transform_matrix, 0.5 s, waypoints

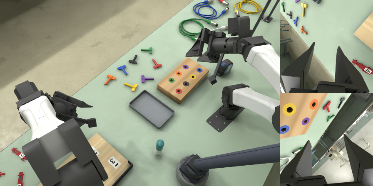R 284 -313 129, 82 9 -56, 32 75 58, 75. L 359 148 102, 18 -65 -74, -33 67 -66, 51. Camera -42 302 777, 42 -41 -81, -67 -74 3
right matrix: -0.472 0.319 0.822 0.284 0.657 0.749 0.086 -0.313 -0.588 0.581 -0.563 0.129; gripper: 0.075
left matrix: -0.926 -0.331 0.182 0.359 -0.366 0.670 -0.646 0.148 0.092 -0.665 -0.741 0.102; gripper: 0.051

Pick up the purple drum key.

left matrix: -0.962 0.262 0.082 0.367 0.147 0.745 -0.651 0.079 -0.231 -0.614 -0.755 0.092; gripper: 0.041
